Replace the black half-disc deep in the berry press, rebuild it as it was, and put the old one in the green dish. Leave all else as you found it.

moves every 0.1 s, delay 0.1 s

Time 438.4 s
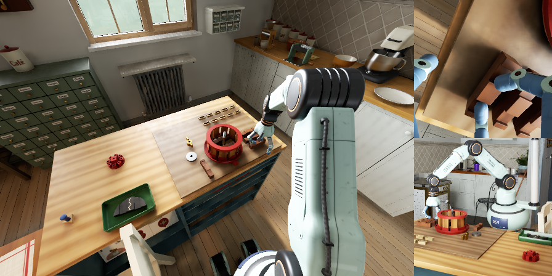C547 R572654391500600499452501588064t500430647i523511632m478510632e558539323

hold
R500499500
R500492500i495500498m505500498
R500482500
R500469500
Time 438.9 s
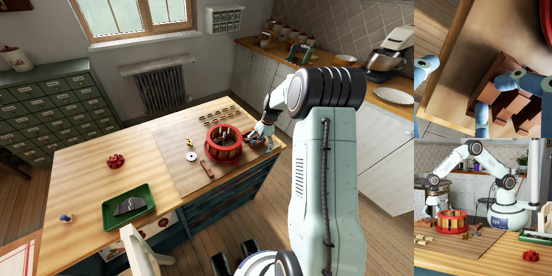C547 R572650391500600500452500588063t500431647i523510632m478511632e558537321

R498458499500501500500m505499498
R485453497501507500500
R470455495501515499500
R457465493502528498500
R450477492503539497500
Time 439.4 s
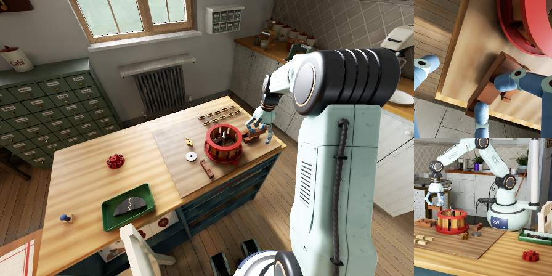C547 R563629389501600501467499595063t500431647i523511632m478511632e553528312

R450483492503544497500
R452485492504546498500
R454485492506546498500
R453484492506546498500
R449484491507544499500
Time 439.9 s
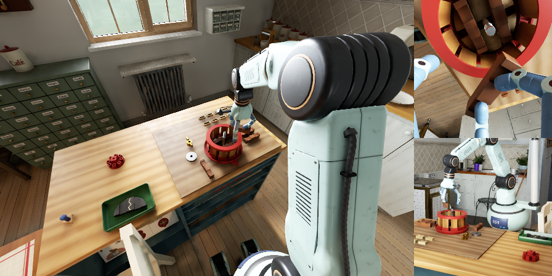C547 R534619384511599506556489582063t500431647i523511632m478510632e540521302

R448487492507541500500
R457505493505528500500
R470525495503515500500
R485529498
R496523499
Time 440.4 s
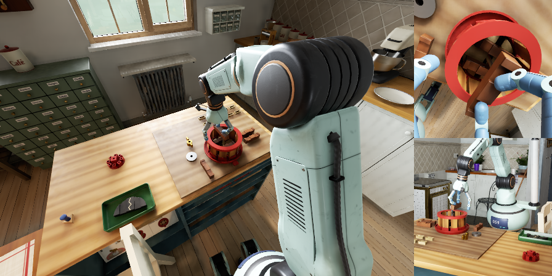C547 R514624381516598508586482549063t500431647i523511632m478510632e532523302

R500513499
hold
hold
R500500500
R500502500
R500513501498501500500
